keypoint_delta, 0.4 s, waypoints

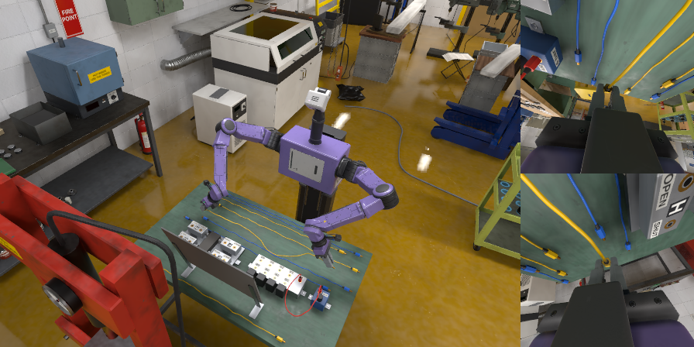R -275 1307 1268, -47 84 25, -64 -13 -76, 15. L 351 1303 919, 44 86 -26, 41 7 91, 15. Base. Camera 2244, 1 64 77, 100 -2 0

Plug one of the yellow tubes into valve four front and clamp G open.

R456428475554530421566531452 L444440498407531521423532546 B500500500
